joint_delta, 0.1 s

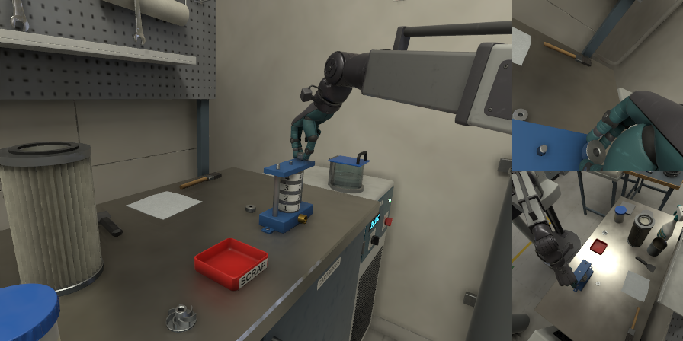R joints 25 96 166 2 -60 -4, 737 -299 164, -1 0 -100, 93 -37 -1, 19, tips 17 31 122, 24 64 123, 6 66 123, -8 28 68, -17 30 59. Torso joints 694. Base. Camera 330 340 319, 64 -72 -26, -74 -67 4

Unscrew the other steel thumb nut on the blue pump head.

R545498525708431142485t498514495i499494499m500492497r500500498l500500500 B500500500
